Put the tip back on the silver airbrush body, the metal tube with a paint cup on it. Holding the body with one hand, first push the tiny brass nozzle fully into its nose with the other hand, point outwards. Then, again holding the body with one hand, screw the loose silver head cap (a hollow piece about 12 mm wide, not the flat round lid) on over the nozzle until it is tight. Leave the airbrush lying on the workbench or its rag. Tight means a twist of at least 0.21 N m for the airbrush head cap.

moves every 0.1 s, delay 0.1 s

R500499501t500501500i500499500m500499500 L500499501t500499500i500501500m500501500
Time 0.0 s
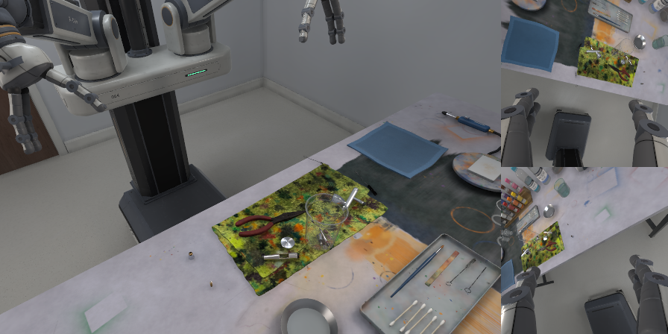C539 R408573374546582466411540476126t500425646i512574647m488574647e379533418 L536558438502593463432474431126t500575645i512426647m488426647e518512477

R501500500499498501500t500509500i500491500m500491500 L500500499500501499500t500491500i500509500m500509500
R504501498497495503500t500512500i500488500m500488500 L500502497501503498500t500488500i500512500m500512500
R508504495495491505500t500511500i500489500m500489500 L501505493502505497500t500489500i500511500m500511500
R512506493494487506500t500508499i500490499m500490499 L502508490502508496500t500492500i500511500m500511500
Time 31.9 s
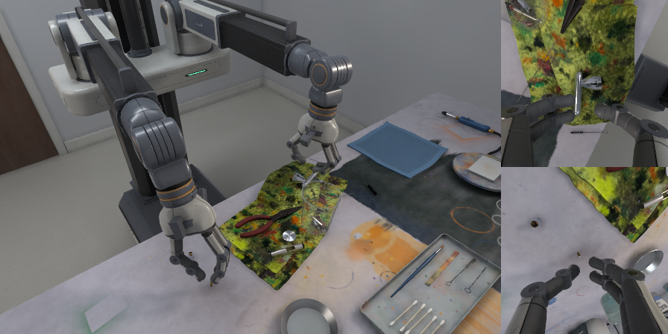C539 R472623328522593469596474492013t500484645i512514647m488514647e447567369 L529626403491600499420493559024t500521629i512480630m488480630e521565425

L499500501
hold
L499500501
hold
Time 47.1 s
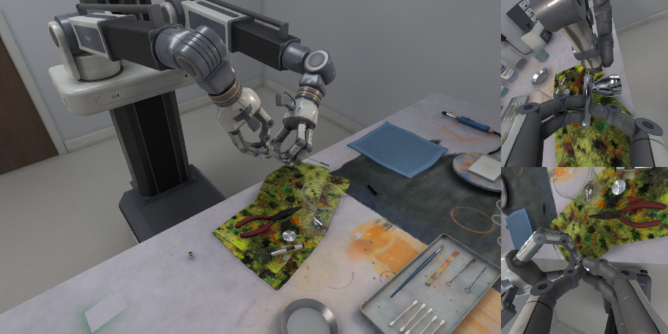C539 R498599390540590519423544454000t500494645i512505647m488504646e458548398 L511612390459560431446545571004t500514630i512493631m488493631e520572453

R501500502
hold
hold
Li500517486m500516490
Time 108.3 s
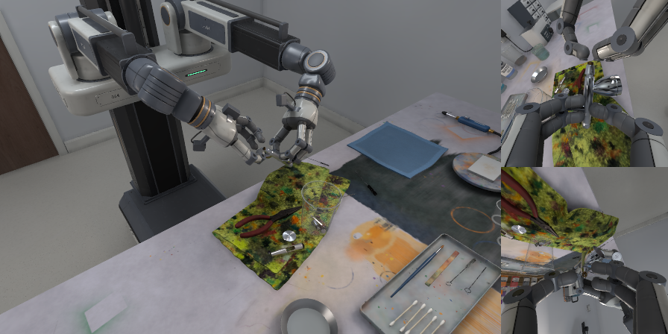C539 R499601389572568517486489598017t500482629i512516630m488516630e441561399 L510612390459560431443542571004t500515630i512493631m488493631e520572452

R506504502
hold
hold
hold
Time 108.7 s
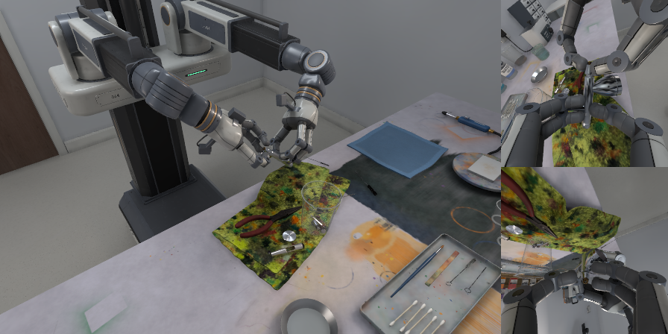C539 R501604389572568518486489598017t500482629i512516630m488516630e444563399 L510612390459560431443542571004t500515630i512493631m488493631e520572452

Rt500505500i500495500m500496500
R500498500
Rm500496500
Rt500504500i500495500m500496500
Ri500495500m500496500
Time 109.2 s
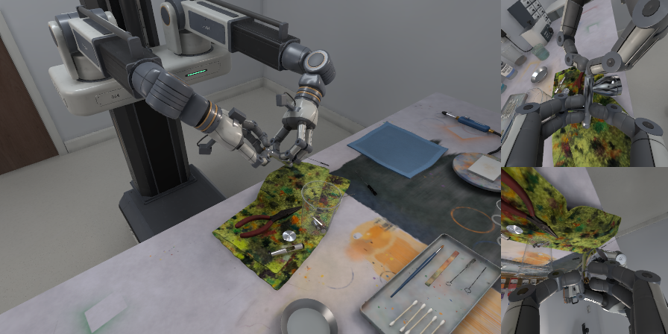C539 R502604389572568517486489598008t500487629i512512630m488513630e444563399 L510612390459560431443542571004t500515630i512493631m488493631e520572452

Rt500503500m500500501
Rt500504500i500495500m500501500
Rt500500499i500500499m500499499
Rt500501498i500499499m500496498
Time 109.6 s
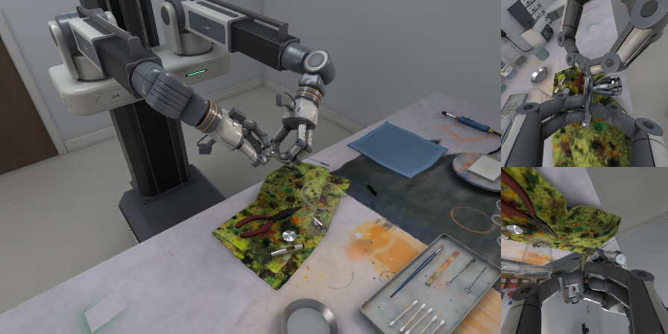C539 R502604389572568517486489598003t500490630i512507630m488512631e444563399 L510612390459560431443542571004t500515630i512493631m488493631e520572452

hold
Ri500499500
Rt500502499
R499499501503503501500
R499499501510509503500
R499498502519518504500m500496499
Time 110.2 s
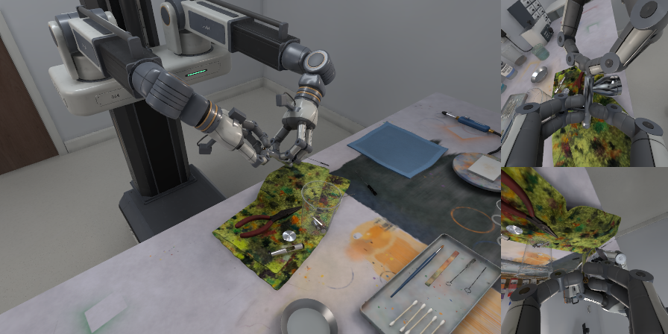C539 R502604389572568517488487598002t500489629i512506630m488512631e444563399 L510612390460560431443542571004t500515630i512493631m488493631e520572452

R499498503527526506500i500499500m500495498
R499498504532530507500t500503499
R500497503534532508500
R500497503535532508500t500504498i500499499m500495497
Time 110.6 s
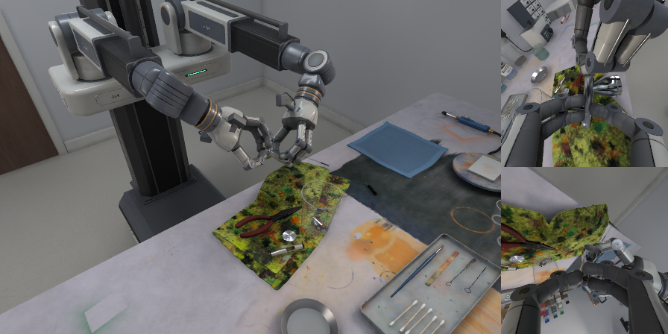C539 R501604389572568517516460590002t500489629i512506630m488511631e444563400 L510612390459561431443542571004t500515630i512493631m488493631e520573452

R501497503535532508500t500505497i500498499
R501497503535532508500m500494497
R501497503534532508500i500498499
R501496502534533508500t500506497i500498499m500493497
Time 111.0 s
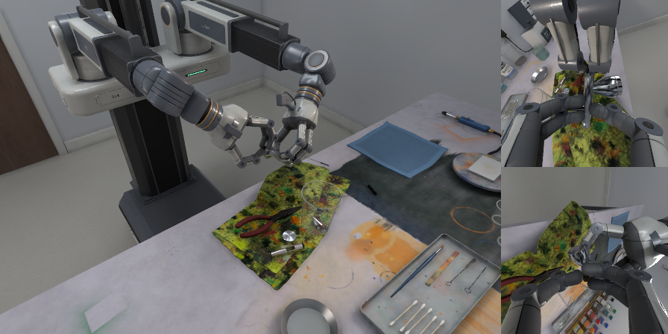C539 R502603390571568518559428537001t500490629i512504629m488511631e444562400 L511611390459560431443542571004t500515630i512493631m488493631e520572453

R501496502535533508500
R502496501535532507500
R502497501534532507500
R502497500534532508500 Li500517487m500517486
